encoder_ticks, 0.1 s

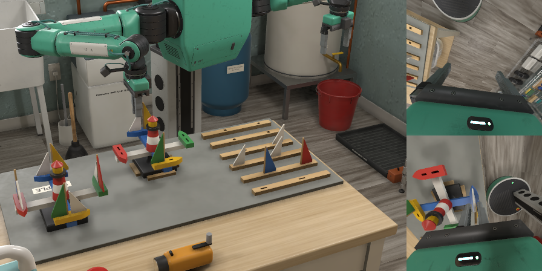R joints 90 105 -83 136 95 -95 -44, 313 -468 998, 0 0 -100, -97 25 0, 16. L joints 105 58 -87 120 -75 100 -116, 470 261 1095, 0 1 -100, 0 100 1, 110. Torso joints 614. Base. Camera 1748 -1349 1833, -68 55 -48, 62 78 1
3067,3243,1102,3598,3123,973,1544,16,3248,2707,1060,3416,1198,3187,727,110,614,0,0,2048

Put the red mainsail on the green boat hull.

3127,3218,1147,3582,3187,888,1562,16,3247,2707,1059,3416,1198,3186,726,110,614,0,0,2048
